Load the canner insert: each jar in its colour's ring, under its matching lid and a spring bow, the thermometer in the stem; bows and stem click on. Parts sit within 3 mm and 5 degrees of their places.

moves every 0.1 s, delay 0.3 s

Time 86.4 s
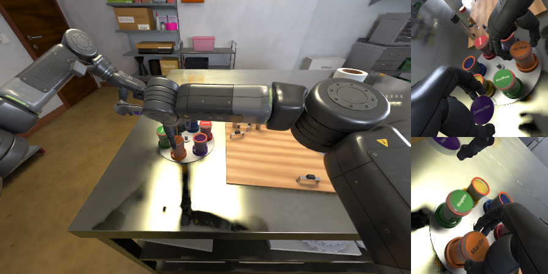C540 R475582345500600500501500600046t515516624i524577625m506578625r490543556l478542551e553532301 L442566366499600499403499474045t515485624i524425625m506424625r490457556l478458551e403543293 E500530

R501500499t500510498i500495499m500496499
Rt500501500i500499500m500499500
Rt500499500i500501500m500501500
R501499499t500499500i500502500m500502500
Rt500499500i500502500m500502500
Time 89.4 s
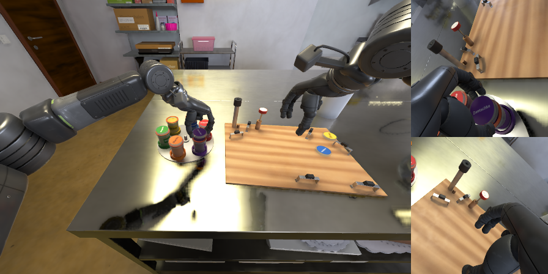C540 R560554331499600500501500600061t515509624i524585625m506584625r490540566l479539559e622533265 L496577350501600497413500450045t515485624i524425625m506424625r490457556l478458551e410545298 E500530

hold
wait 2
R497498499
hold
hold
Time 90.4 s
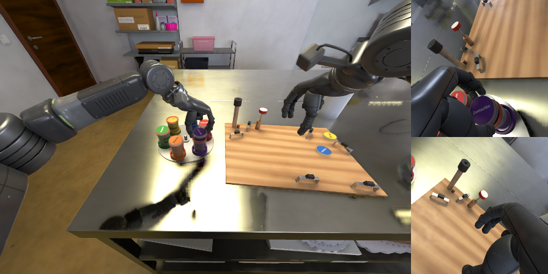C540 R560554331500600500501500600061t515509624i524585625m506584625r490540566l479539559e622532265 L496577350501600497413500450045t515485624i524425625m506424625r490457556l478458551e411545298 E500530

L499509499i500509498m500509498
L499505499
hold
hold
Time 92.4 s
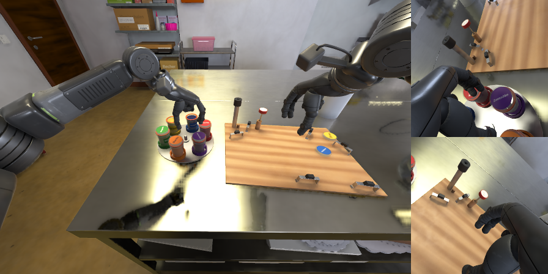C540 R560554331500600500501500600061t515509624i524585625m506584625r490540566l479539559e622532265 L483568355500600499413500450061t514492624i524415625m506415626r490459564l479461558e406542295 E500530

L495498500r500501501
hold
hold
hold
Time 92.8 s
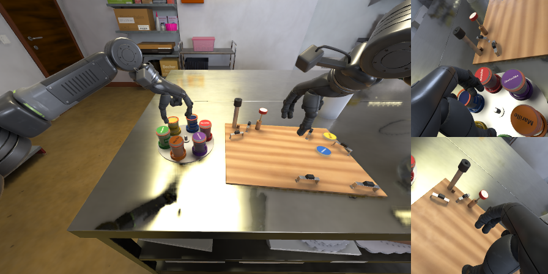C540 R560554331500600500501500600061t515509624i524585625m506584625r490540566l479539559e622532265 L476567357500600499413499450061t514492624i524415625m506415626r490460565l479461559e404541294 E500530

B500497499
B500487497
B501473494
B502461491
B502452488
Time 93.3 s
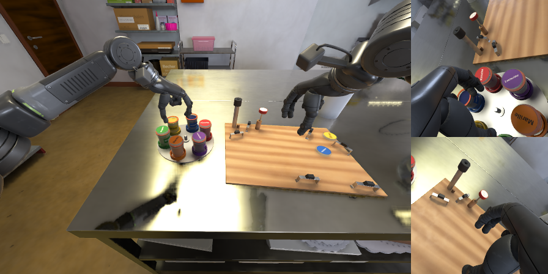C540 R560553331500600500501500600061t515509624i524585625m506584625r490540566l479539559e624532265 L476566357500600500413500450061t514492624i524415625m506415626r490460566l479461559e406541294 E500530

B501446487
B501445487
B501448487
B501454489
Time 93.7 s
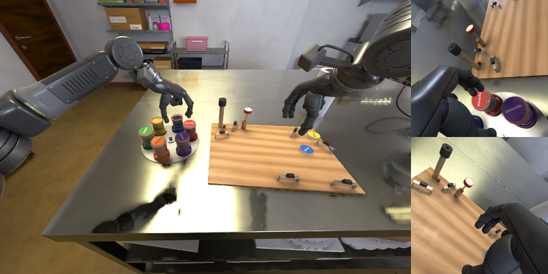C540 R560554331500600500501500600061t515509624i524585625m506584625r490540566l479539559e626533264 L477567357499600499413499450061t514492624i524415625m506415626r490460566l479461559e408541294 E500530

B501465492
B501477494
B500490497
B501492498
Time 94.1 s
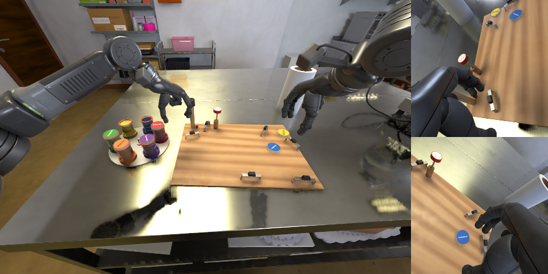C540 R559554331499600500501500600061t515509624i524585625m506584625r490540566l479539559e622532265 L476566357499600500413499450061t515492624i524415625m506415626r490460566l479461559e404541294 E500530

B502483496
B503469493
B504457490
B505448487
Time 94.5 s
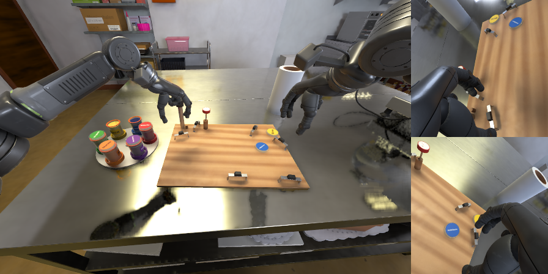C540 R559553331501600500501500600061t515509624i524585625m506584625r490540566l479539559e625532265 L475567357500600500413500450061t515492624i524415625m506415626r490460566l479461559e406542294 E500530

B506445486
B506446487
B505452489
B504459491
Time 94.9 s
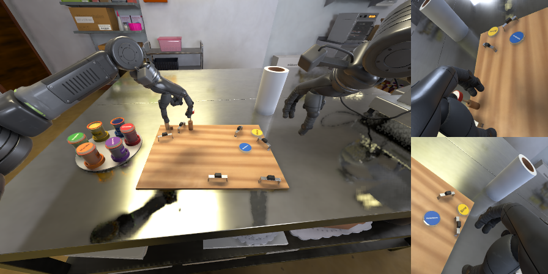C540 R560554331500600500501500600061t515509624i524585625m506584625r490540566l479539559e626533265 L477566357499600500413499450061t515492624i524415625m506415626r490460566l479461559e408541295 E500530

B503470493
B502482495
hold
hold
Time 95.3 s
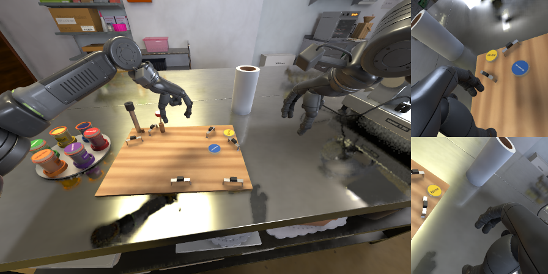C540 R559554331499600500501500600061t515509624i524585625m506584625r490540566l479539559e622532265 L475566357499600500413499450061t515492624i524415625m506415626r490460566l479461559e404541293 E500530

hold
hold
hold
hold
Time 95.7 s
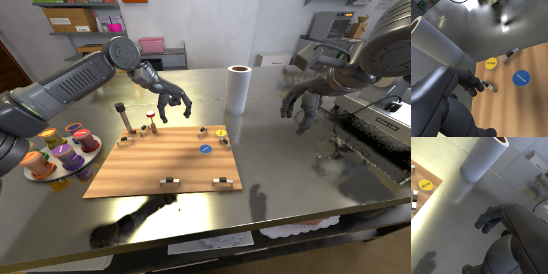C540 R559553331500600500501500600061t515509624i524585625m506584625r490540566l479539559e622532265 L475566357500600500413500450061t515492624i524415625m506415626r490460566l479461559e403542293 E500530

hold
hold
R500489497 L507503502500498500500
R504480494 L518507506500496500500
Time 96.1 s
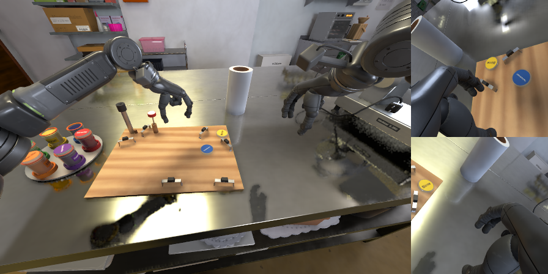C540 R560554331500600500501500600061t515509624i524585625m506584625r490540566l479539559e622532265 L476566357499600500413499450061t515492624i524415625m506415626r490460566l479461559e403541293 E500530

R514474486 L532512511500494500500
R522474479 L540516514500491500500
R522478479 L545519516501490500500
R516484483 L547519516501490500500e540500514
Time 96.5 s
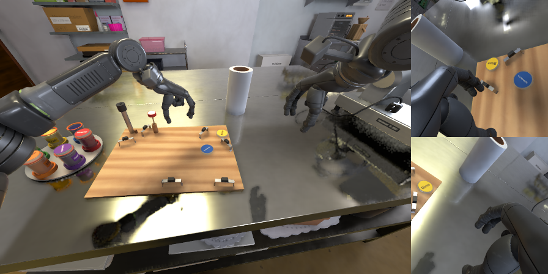C540 R561549329500600500501500600061t515509624i524585625m506584625r490540566l479539559e623531263 L481569359500600499415499447061t515492624i524415625m506415626r490460566l479461559e409542296 E500530

R507492490 L546519517501490500500
L546519517501489500500
R499499499 L543521516500490500500
L539521515501491500500
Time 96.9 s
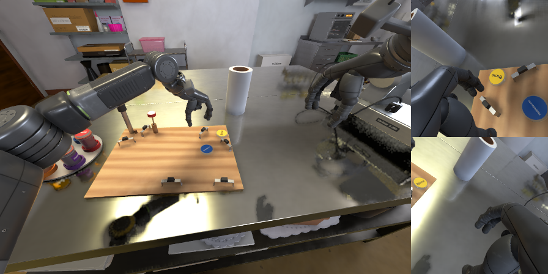C540 R569542322500600500501500600061t515509624i524585625m506584625r490540566l479539559e625531258 L499577366499600499423499436061t515492624i524415625m506415626r490460566l479461559e425542302 E500530

L526521510501494499500
L513519504501497499500
L502512501
hold
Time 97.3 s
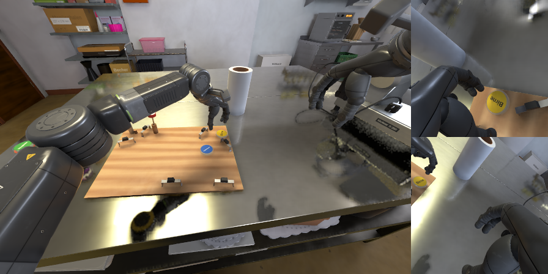C540 R569542322500600500501500600061t515509624i524585625m506584625r490540566l479539559e625531258 L516586373499600499432499427061t515492624i524415625m506415626r490460566l479461559e442546305 E500530

hold
hold
hold
hold
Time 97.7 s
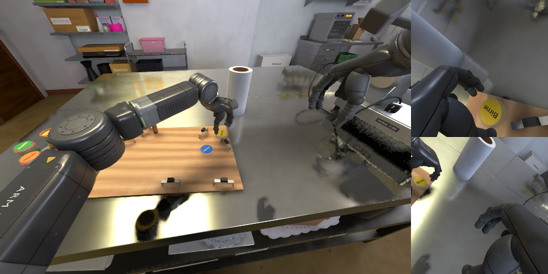C540 R569541322500600500501500600061t515509624i524585625m506584625r490540566l479539559e625531258 L518590373500600499433499426061t515492624i524415625m506415626r490460566l479461559e443548305 E500530

L499506499
L500513499e502504501
L500517498
L500515499
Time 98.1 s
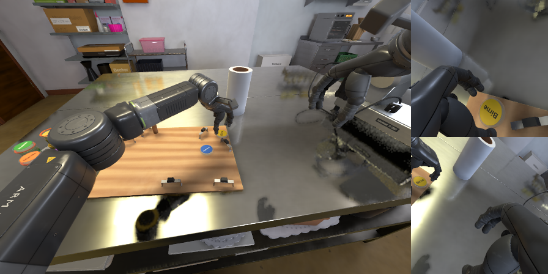C540 R569541322500600500501500600061t515509624i524585625m506584625r490540566l479539559e625531258 L518590374500600500433500426061t515492624i524415625m506415626r490460566l479461559e442548305 E500530

L499509499
L499503499
hold
hold
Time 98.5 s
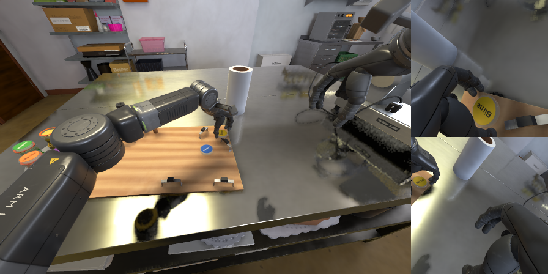C540 R569541322500600500501500600061t515509624i524585625m506584625r490540566l479539559e625531258 L519597373500600499433499426061t515492624i524415625m506415626r490460566l479461559e442550305 E500530

Lt500495500i500505500m500506500
Lt500489500i500511500m500511500
Lt500488500i500511500m500511500
Lt501497500i500501500m500502500
Lt501492499i499501499m500503498r500500499l500500499
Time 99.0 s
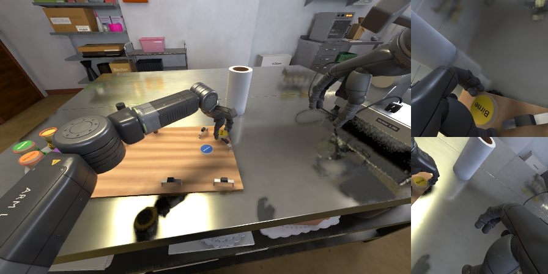C540 R569541322500600500501500600061t515509624i524585625m506584625r490540566l479539559e625531258 L519597373500600499433499426051t515487625i524421626m506421626r490460566l479461559e442550305 E500530

Lt501485498i499504499m500506498r500500497l501500497
L498493499t501484497i499507499m500508497
L498483498500499500500t500483497i499509499m500511498r500500497l501499497
L489474495500497500500t500483497r500500497l501500498
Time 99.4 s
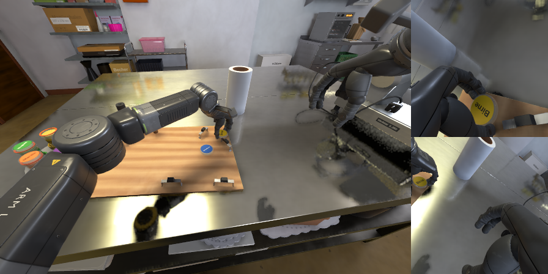C540 R569541322500600500501500600061t515509624i524585625m506584625r490540566l479539559e625531258 L519597373500600499433499426047t515485625i524423625m506422625r490460565l479461559e442550305 E500530

L474472489500495500500l500500498
L459473485500492500500r500500497l500500498
L451478481500490500500e450482489
L450481480500489500500r499499497l500499498
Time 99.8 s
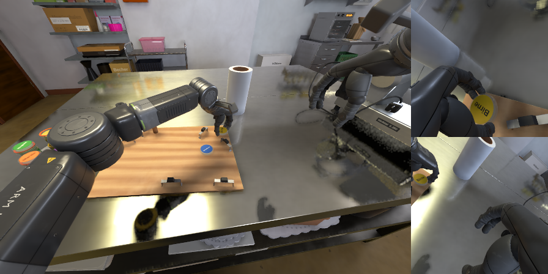C540 R569541322500600500501500600061t515509624i524585625m506584625r490540566l479539559e625531258 L516590372500600499435499424045t515484624i524423625m506422626r491460561l479461555e437546304 E500530

L450481480499489500500
L450481480499490500500
L448481480499490500500r500499499l500499499e458489479
L448483481500489500500
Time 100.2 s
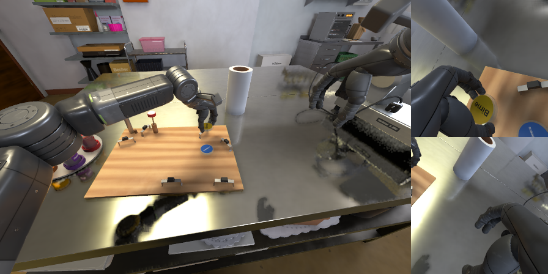C540 R569541322500600500501500600061t515509624i524585625m506584625r490540566l479539559e626531258 L497582365500600500447500415045t515484624i524424625m506422626r490459558l479460553e417540299 E500530

L448485482500489500500
L446489483499489500500r500499499
L446491485499489500500e466498473
R499499499 L445495487499488500500
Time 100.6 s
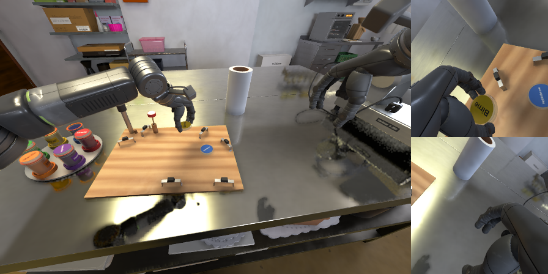C540 R569541322500600500501500600061t515509624i524585625m506584625r490540566l479539559e626531258 L477575358500600500460500408045t515484624i524424625m506422626r490458557l478459552e399537290 E500530

L445497488500488501500
L444498491500488501500
L443498493500489500500
L445499496499489500500e479504474
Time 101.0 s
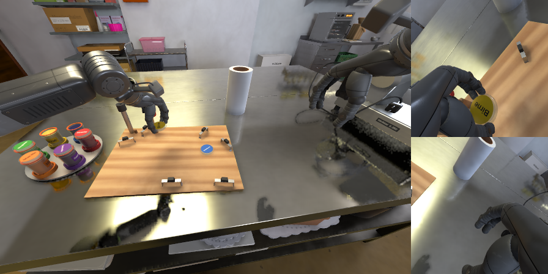C540 R569541322500600500501500600061t515509624i524585625m506584625r490540566l479539559e626531258 L455572352501600499475500403045t515484624i524424625m506422626r490458556l478459551e386537278 E500530

L444500498499488500500
L444499500500488500500
L443499501500488501500
L444499502500489501500
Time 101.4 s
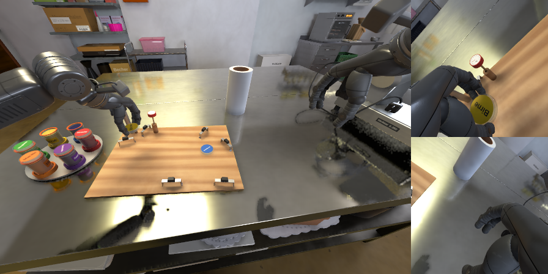C540 R569541322500600500501500600061t515509624i524585625m506584625r490540566l479539559e626531258 L432572350501600499492499400045t515484624i524424625m506422626r490458556l478459551e376540267 E500530

L444498502500489500500e491503484
L444499502500488500500e492502485
L445499502500488500500e495502490
L444501503500488501500e496503493
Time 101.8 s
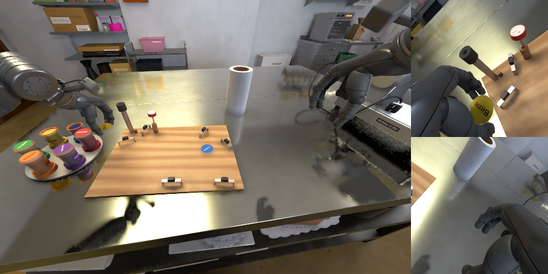C540 R569541322500600500501500600061t515509624i524585625m506584625r490540566l479539559e626531258 L409572351501600499508499400045t515484624i524424625m506422626r490458556l478459551e371542260 E500530

L445502505500489501500
L446504507500489501500
L446505509500489500500
L447505510501489500500
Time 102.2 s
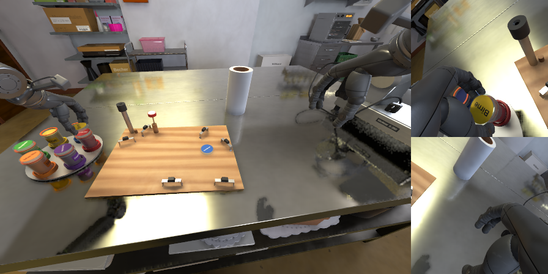C540 R569541322500600500501500600061t515509624i524585625m506584625r490540566l479539559e626531258 L386573353501600499525499403045t515484624i524424625m506422626r490458556l478459551e370544256 E500530

L449506510501489501500
L456505509500491501500
L466503507500493501500e507496512
L480501504501495501500
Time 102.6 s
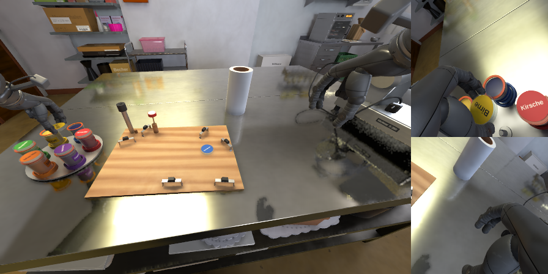C540 R569541322500600500501500600061t515509624i524585625m506584625r490540566l479539559e626531258 L364576357502600499539498408045t515484624i524424625m506422626r490458556l478459551e371545259 E500530

L492499501
hold
hold
hold
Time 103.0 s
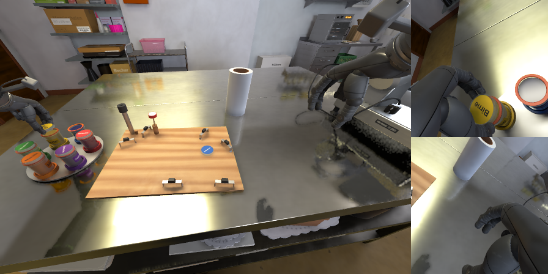C540 R569542323500600500501500600061t515509624i524585625m506584625r490540566l479539559e626532258 L351579361501600499548499412045t515484624i524424625m506422626r490458556l478459551e373545263 E500530

Lt499483497i500508499r500499499
hold
L502498499
L503497499
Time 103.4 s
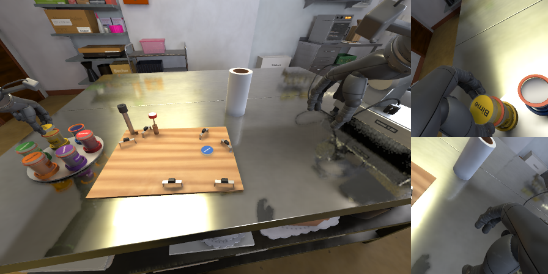C540 R569542323500600500501500600061t515509624i524585625m506584625r490540566l479539559e626532258 L351579361501600499548499412045t515484624i524424625m506422626r490458556l478459551e373545263 E500530

hold
hold
Lt502483497
hold
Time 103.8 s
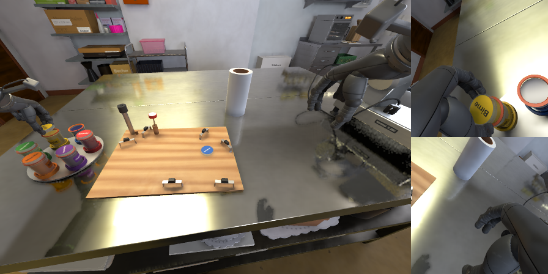C540 R569542323500600500501500600061t515509624i524585625m506584625r490540566l479539559e626532258 L351578361501600499548499412045t513484624i525424625m507422626r490457556l478459551e373545263 E500530

hold
L501502499
L502505500499500501500
L502507500
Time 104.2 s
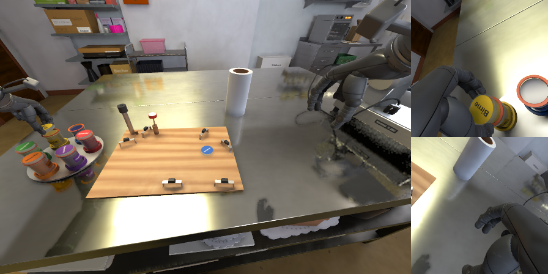C540 R569542323500600500501500600061t515509624i524585625m506584625r490540566l479539559e626532258 L351578361501600499548499412045t514484624i525424625m507422626r490457556l478459551e373545263 E500530

L501506500500500501500
L500506499
L501505498t503482497m499511497
L501503499
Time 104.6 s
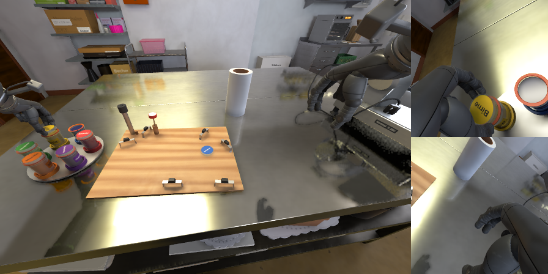C540 R569542323500600500501500600061t515509624i524585625m506584625r490540566l479539559e626532258 L352581361500600498548499412045t514484624i525424625m507422626r490457556l478459551e373546263 E500530

hold
hold
hold
hold
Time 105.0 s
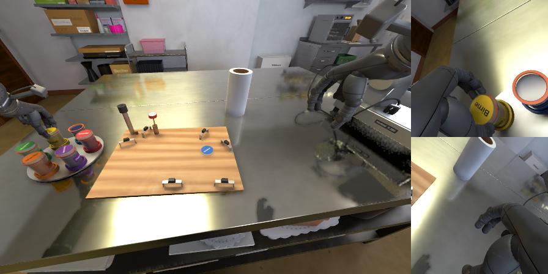C540 R569542323500600500501500600061t515509624i524585625m506584625r490540566l479539559e626532258 L352583361499600499548499412045t515484624i524424625m506423625r490457556l478459551e372547263 E500530

L501500499t500490499i499504500m500506499
Lt500499500i500501500m500501500
Lt500501500i500499500m500499500
L500499499t500501500i500498500m500498500
Lt500501500i500498500m500498500
L501496499t500502500i500497500m500497500
L501488499t500506500i500494500m500494500r500501502l500501502
L504479499500501500500t500505500m500495500r500502506l500501503
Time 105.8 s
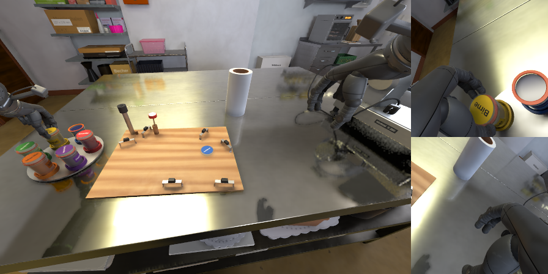C540 R569542323500600500501500600061t515509624i524585625m506584625r490540566l479539559e626532258 L352583361499600499548499412050t515486624i524422625m506421625r490457556l478459551e372547263 E500530

L517473498500503500500t500503500r500501505
L532473496500506500500r500501503l501501505
L546478495500509500500i499499500m501500500r500502504
L554484495500511500500l501501504e498494496
